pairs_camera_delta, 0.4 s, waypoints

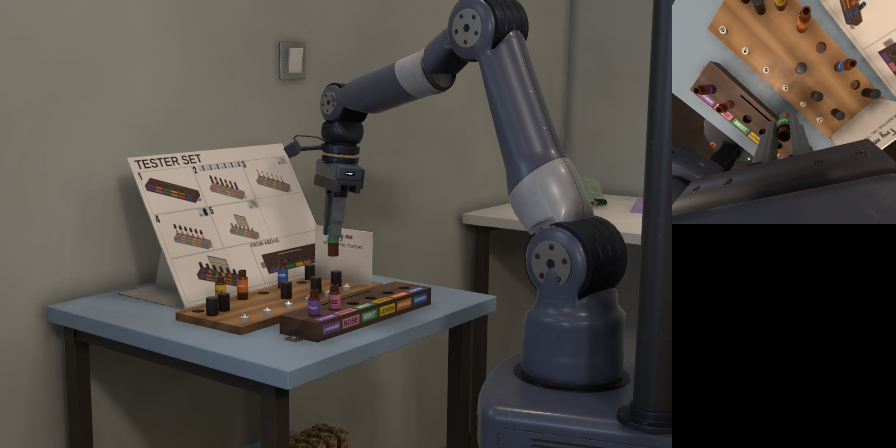R -7 10 1729, -10 99 13, -36 -16 92, 19. Base. Camera 1240, 0 -99 -16

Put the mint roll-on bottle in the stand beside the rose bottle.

position x=+31 y=+37 z=-72 rotation rx=-0.2 ry=+0.2 rz=-0.3 grip=-19 | base forward=+0 left=+0 turn_left=+0.0
